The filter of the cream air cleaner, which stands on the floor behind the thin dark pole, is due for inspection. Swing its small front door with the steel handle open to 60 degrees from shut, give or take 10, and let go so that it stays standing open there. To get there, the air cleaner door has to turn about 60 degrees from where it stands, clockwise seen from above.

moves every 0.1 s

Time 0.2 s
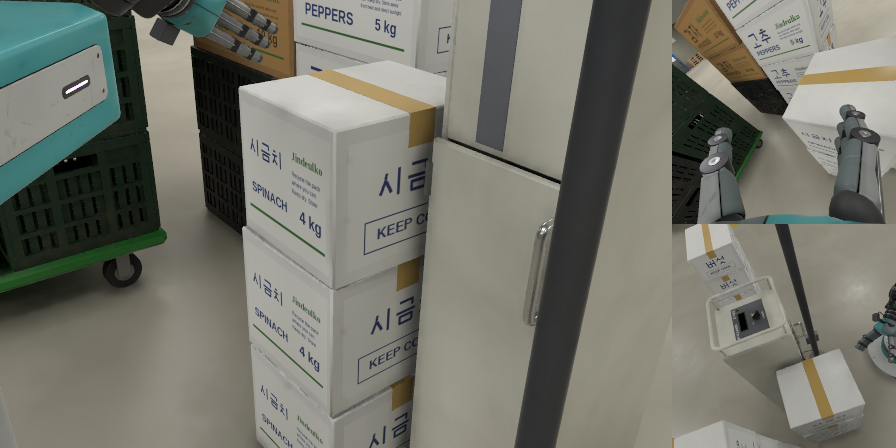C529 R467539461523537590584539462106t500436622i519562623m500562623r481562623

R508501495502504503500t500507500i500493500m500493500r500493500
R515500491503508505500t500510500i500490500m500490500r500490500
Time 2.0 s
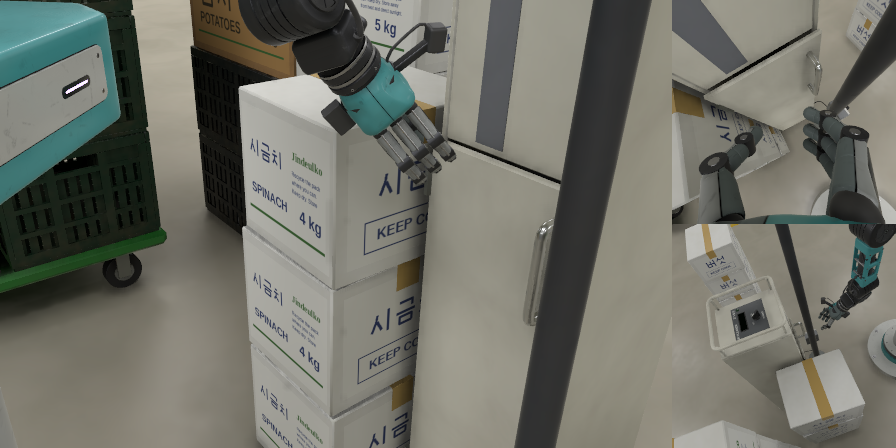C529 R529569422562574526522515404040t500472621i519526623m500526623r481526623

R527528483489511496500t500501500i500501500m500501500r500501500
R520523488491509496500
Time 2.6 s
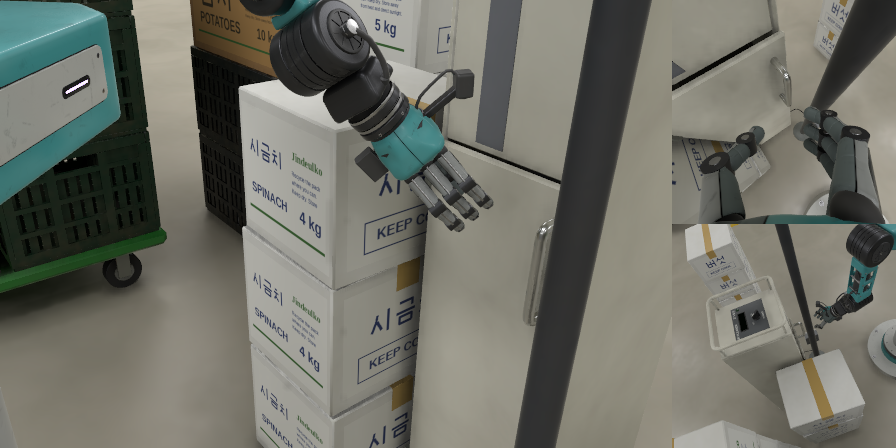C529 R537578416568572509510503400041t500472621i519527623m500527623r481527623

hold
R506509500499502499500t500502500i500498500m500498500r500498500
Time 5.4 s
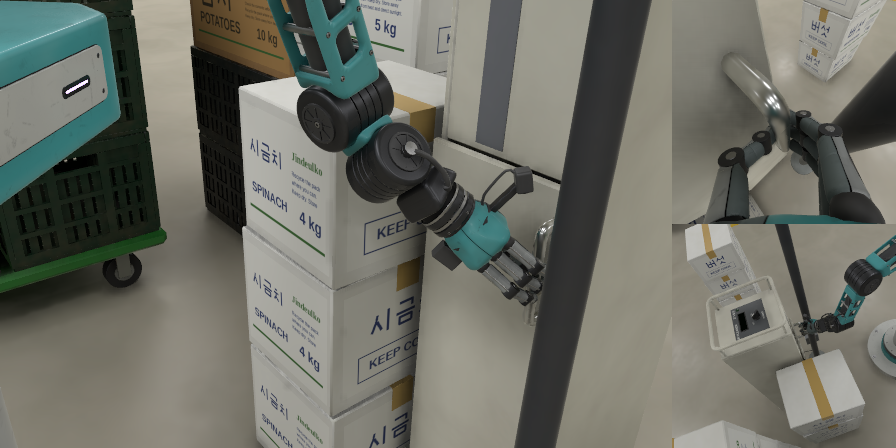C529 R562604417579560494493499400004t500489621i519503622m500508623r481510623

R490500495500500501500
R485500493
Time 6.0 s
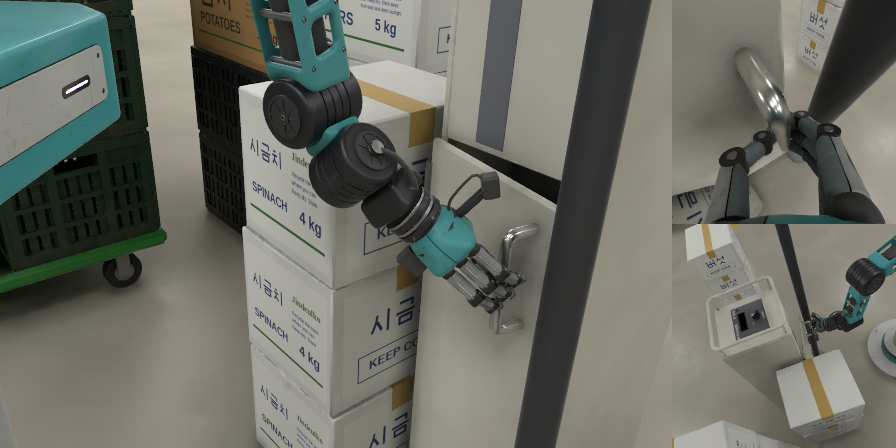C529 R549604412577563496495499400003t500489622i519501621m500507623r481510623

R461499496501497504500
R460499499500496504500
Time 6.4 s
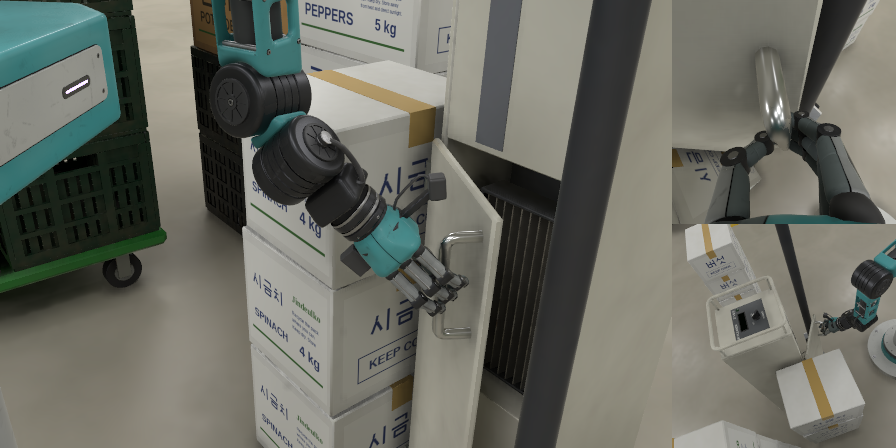C529 R533604411573568500501499400000t500491621i519501621m500505622r481510623

R462499508500495505500
R463499510500495505500m500497499r500489497
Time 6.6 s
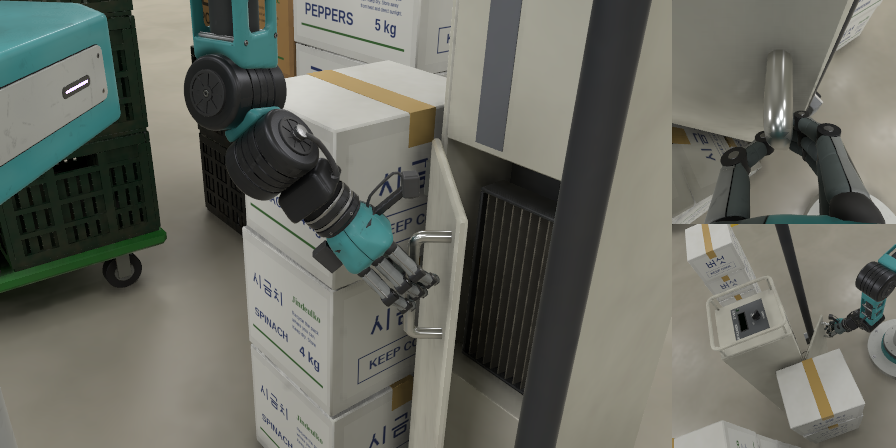C529 R524604413570571503505499400000t500492621i519501621m500504622r481510623

R466498512500495505500m500496499
R470499512500495504500
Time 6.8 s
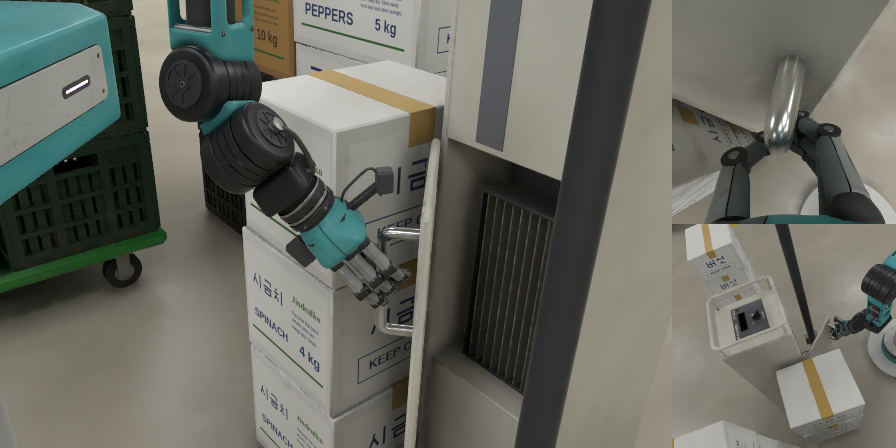C529 R517604415567574505508499400000t500492621i519501621m500504622r481509623

R476499511500496503500
R481499510500496503500
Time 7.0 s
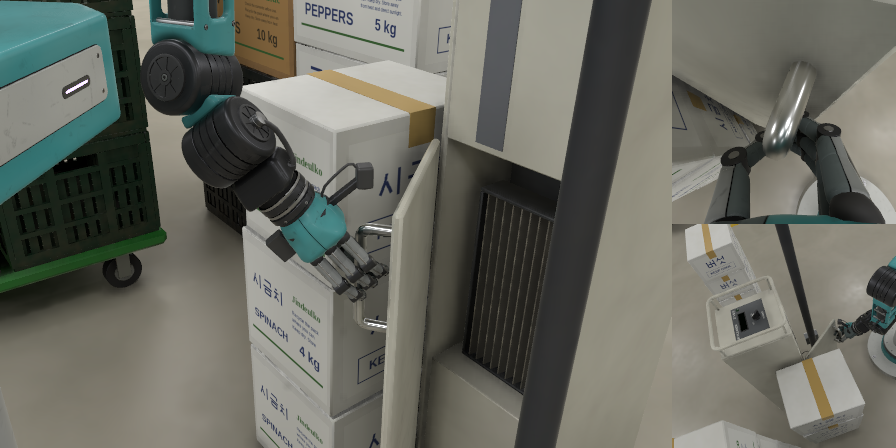C529 R511604418566575507512499401000t500492621i519501621m500504622r481509623

R487499507
R492499505501498502500
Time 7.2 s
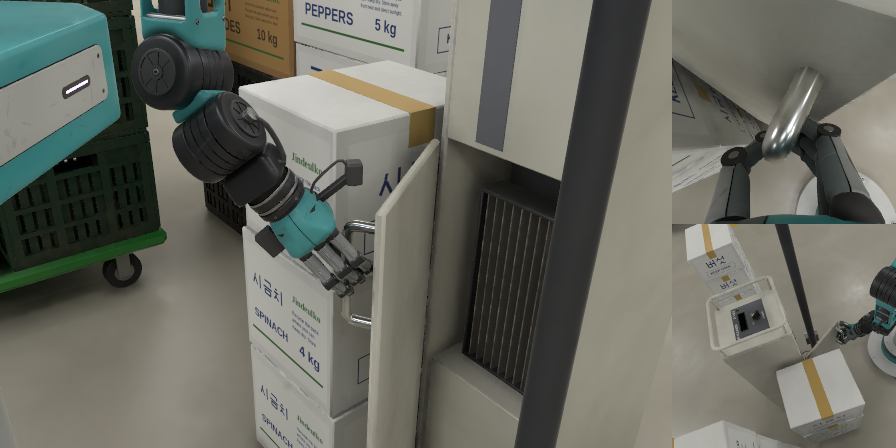C529 R508604419564576508514499401000t500492621i519501621m500504622r481508623

R496499503
hold
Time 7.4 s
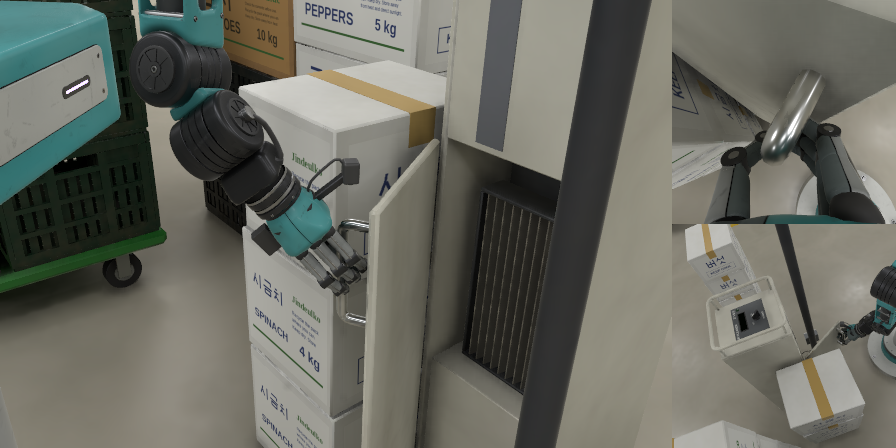C529 R508604420563577509515500401000t500492621i519501621m500504622r481508623

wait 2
Rt500505498m500498499r500495498
R499499500t500499500m500499500r500499500
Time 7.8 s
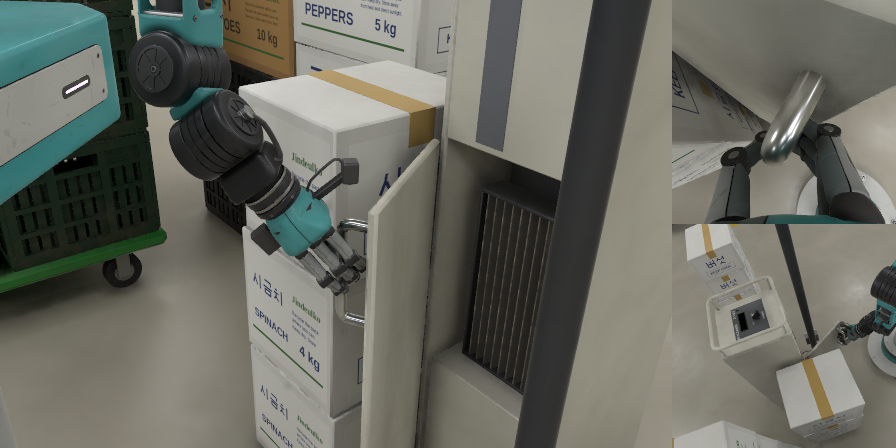C529 R507604420563577509515500401000t500492621i519501621m500504622r481508623

R498498500i500501500m500501500r500501500
hold
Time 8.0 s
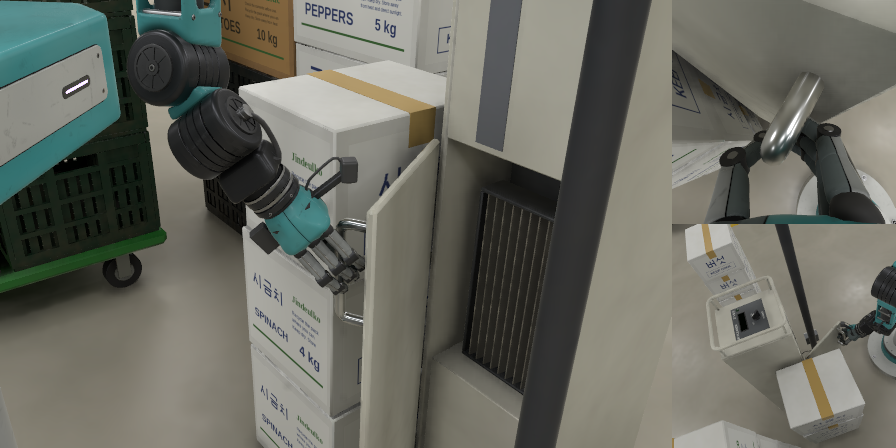C529 R507604420563577509515500401000t500490621i519501621m500504622r481509624

R498499499t500500499i500502500m500502500r500501500
Rt500499500i500502500m500502500r500501500
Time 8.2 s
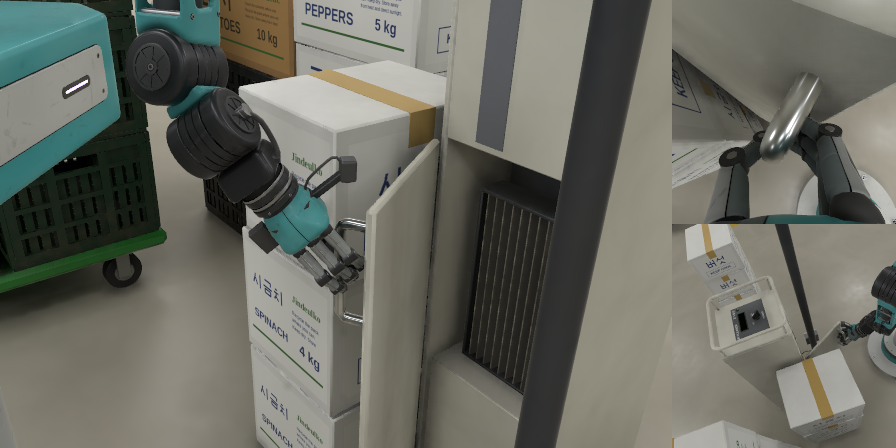C529 R507604420563577510515500401001t500489621i519502621m500505622r481510623

R498499499t500495500i500506501m500506500r500505500
R498498499499500501500t500490500i500512502m500511501r500508500
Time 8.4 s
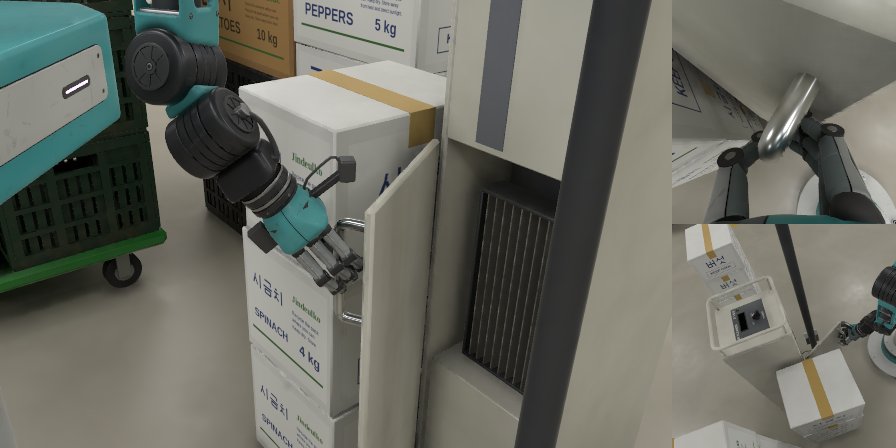C529 R506603420563577509515500401006t500487622i519505621m500508622r481512623

R495497499499499501500t500489500i500513502m500511501
R491495498499498502500
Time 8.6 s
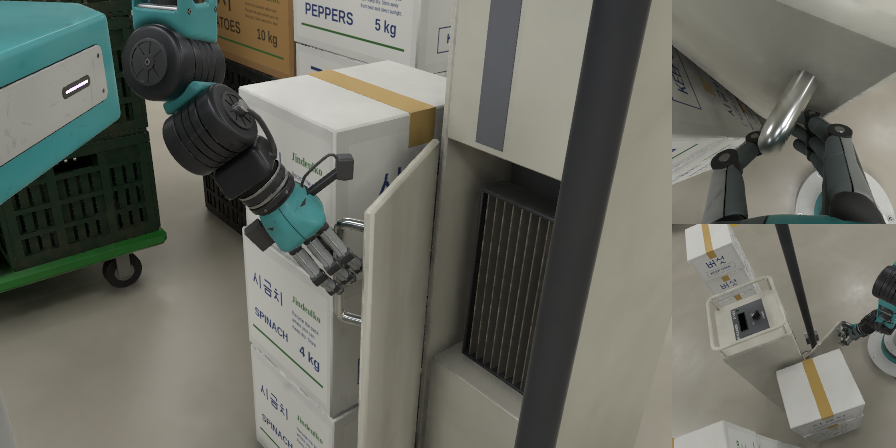C529 R505603420562578509516499401020t500480622i519513622m500515623r481516623

R484490497499498504500t500497500i500506501
R478485496499497505500i500504501m500503500r500502500
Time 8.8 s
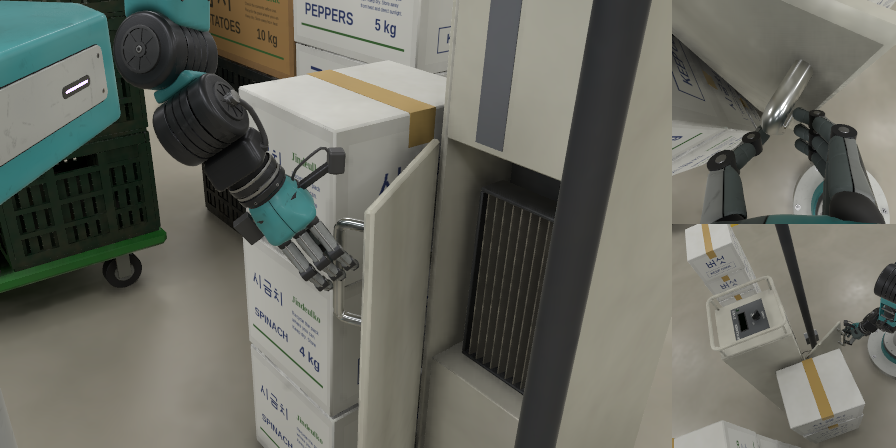C529 R501600419559580510517499402024t500478622i519516623m500517623r481517623

R470481494498496506500t500498500i500506500m500505500r500505500
R465478492498496507500t500494500i500509500m500508500r500508500
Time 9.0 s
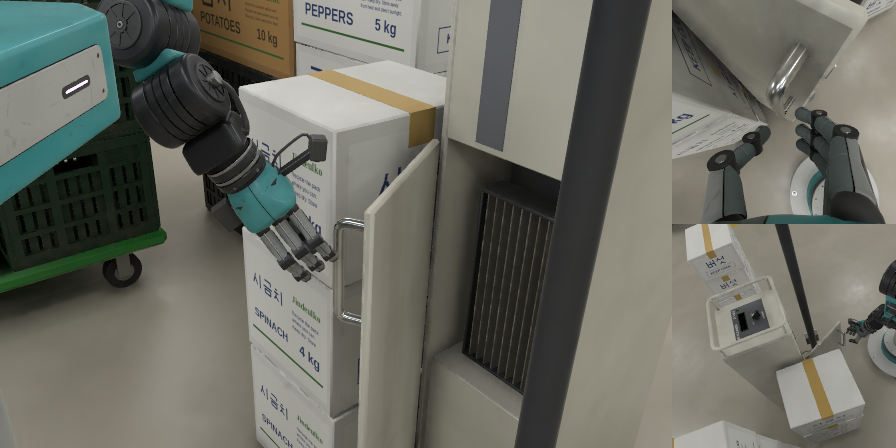C529 R494596418555583510521498402027t500478622i519519623m500520623r481520624

R468479492498496507500t500491500i500511500m500511500r500510500
R473482493498497506500t500490500i500511500m500511500r500511500
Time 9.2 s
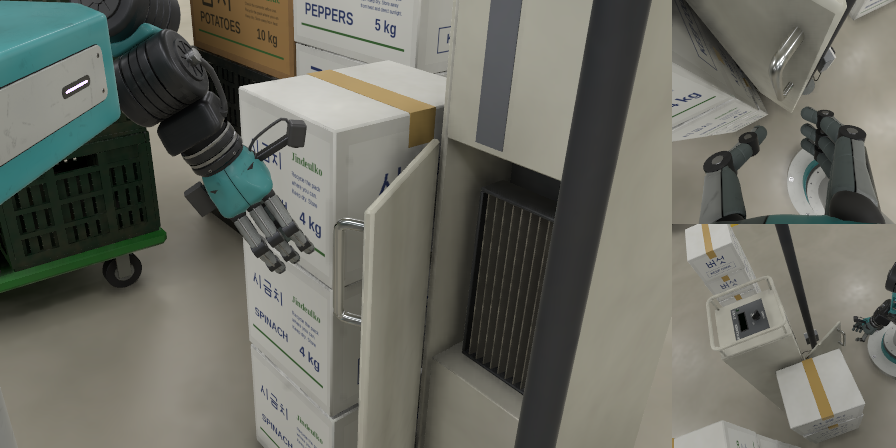C529 R488592416551585511524498403038t500473622i519526623m500526623r481526624

R480486495499498504500
R487491496499499503500
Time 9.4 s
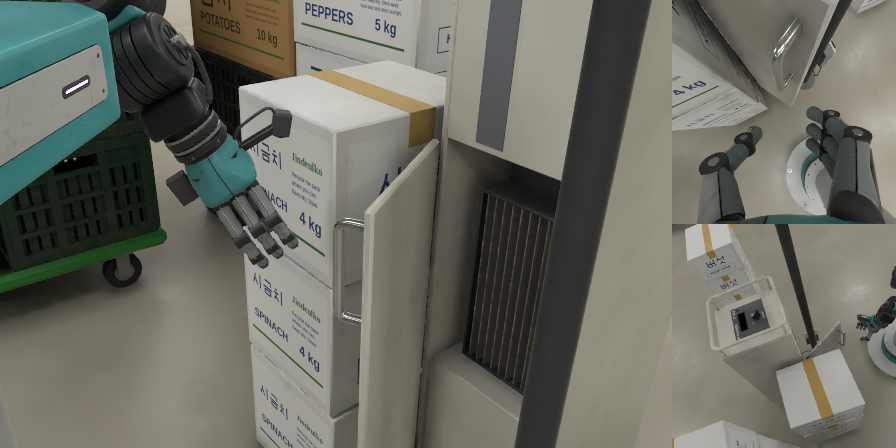C529 R484589415549587511525498403047t500469622i519530623m500530623r481531624

R493496498
R498499499
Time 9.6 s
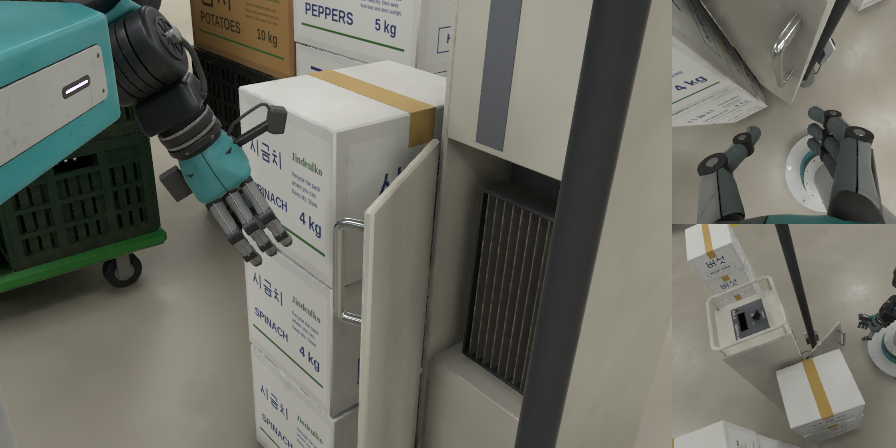C529 R483588415548587511525498403049t500468622i519531623m500531623r481532624

hold
hold
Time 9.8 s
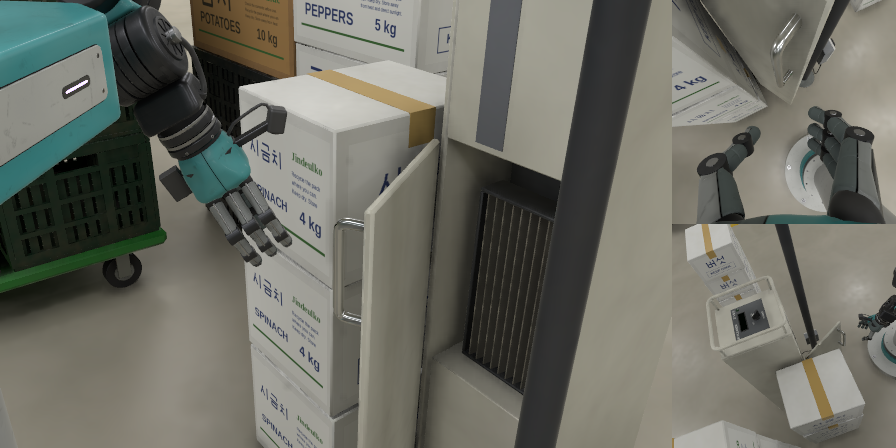C529 R483588415548587511525498403049t500467622i519531623m500531623r481532624

hold
hold
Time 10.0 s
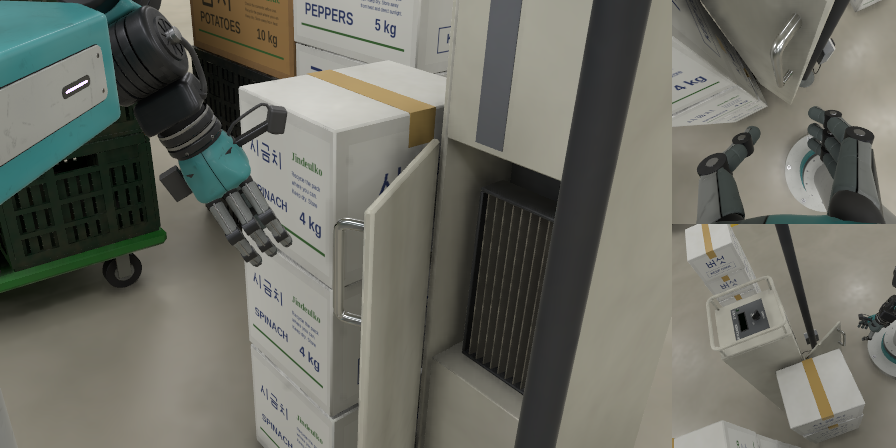C529 R483588415548587511525498403049t500467622i519532623m500531623r481532624

hold
hold
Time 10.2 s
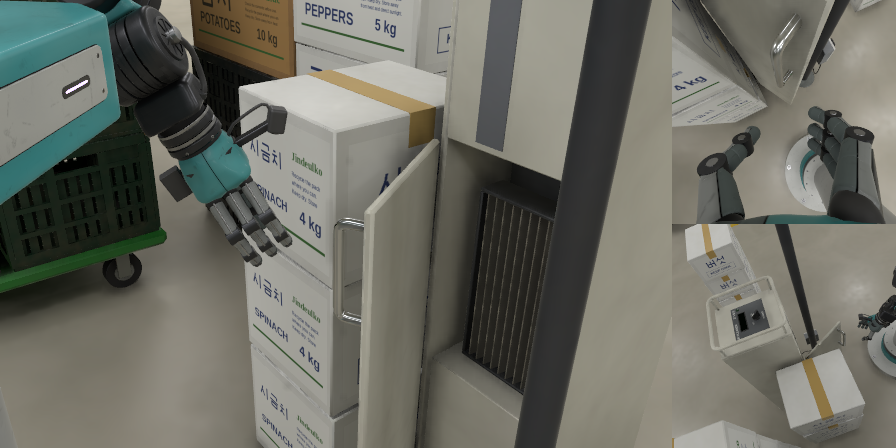C529 R483588415548587511525498403050t500467622i519532623m500531623r481532624

hold
hold
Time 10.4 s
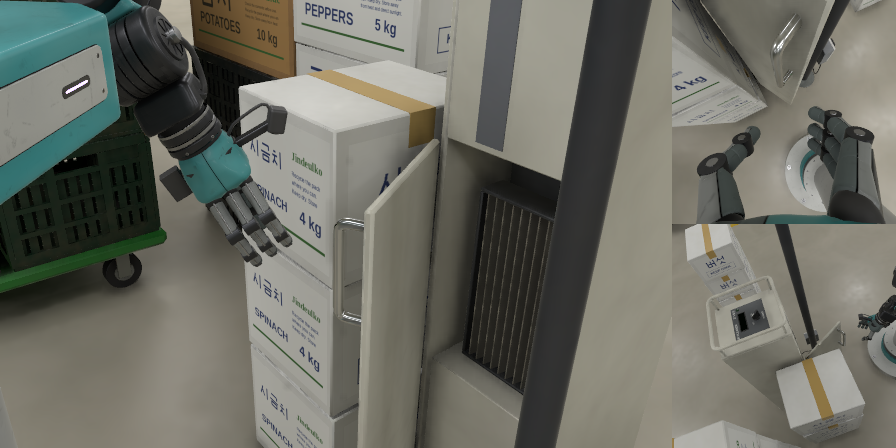C529 R483588415548587511525498403050t500467622i519532623m500531623r481532624

done
